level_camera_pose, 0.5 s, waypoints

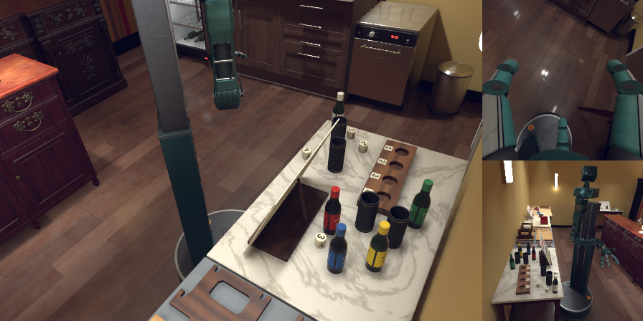R -104 732 1539, 27 73 63, 84 14 -53, 148, tips 0 -84 153, 73 42 153, -73 42 153. Base. Camera 946, -4 64 77, 100 7 0
R474683635527573563584514447148t500500500i500500500m500500500 B500500500

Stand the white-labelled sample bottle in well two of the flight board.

R474683635527572563584514447148 B589500501
